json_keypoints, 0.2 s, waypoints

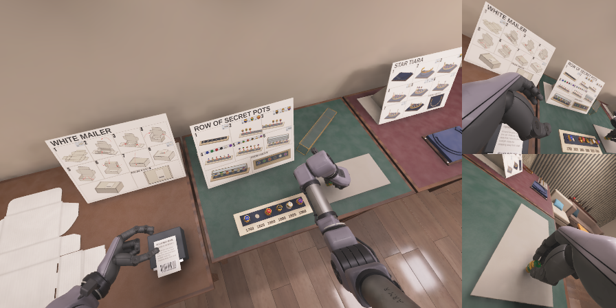R 424 -522 52, -4 -4 -100, -25 -97 5, 13, tips 15 33 125, 22 61 125, 5 60 125, -12 43 56, -28 40 51. L 370 172 236, 8 -90 -43, -96 -20 22, 48, tips 15 -15 124, 23 -78 126, 5 -78 126, -11 -40 66, -27 -38 59. Base. Head -17 60. Camera 223 -20 877, 47 -15 -87, -30 -96 0
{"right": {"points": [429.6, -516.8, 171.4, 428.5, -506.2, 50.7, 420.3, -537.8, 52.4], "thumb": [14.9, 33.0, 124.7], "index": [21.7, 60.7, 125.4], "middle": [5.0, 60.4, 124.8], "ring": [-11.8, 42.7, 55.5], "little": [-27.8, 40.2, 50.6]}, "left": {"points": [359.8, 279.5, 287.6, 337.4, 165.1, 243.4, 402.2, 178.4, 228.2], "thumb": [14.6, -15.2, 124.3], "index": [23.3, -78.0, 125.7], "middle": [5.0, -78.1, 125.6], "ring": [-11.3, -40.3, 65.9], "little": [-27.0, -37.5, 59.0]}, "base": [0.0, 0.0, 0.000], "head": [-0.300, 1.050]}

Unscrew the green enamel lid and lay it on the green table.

{"right": {"points": [429.9, -517.0, 167.9, 427.3, -512.5, 47.6, 422.3, -531.8, 48.6], "thumb": [16.0, 40.7, 122.7], "index": [21.7, 54.8, 123.5], "middle": [5.0, 58.6, 124.0], "ring": [-11.6, 42.2, 55.9], "little": [-27.4, 39.7, 51.1]}, "left": {"points": [359.8, 279.5, 287.5, 337.3, 165.1, 243.4, 402.2, 178.3, 228.2], "thumb": [14.7, -15.7, 124.3], "index": [23.4, -78.1, 125.7], "middle": [5.0, -78.2, 125.6], "ring": [-11.4, -40.3, 65.7], "little": [-27.5, -38.0, 58.4]}, "base": [0.0, 0.1, 0.000]}
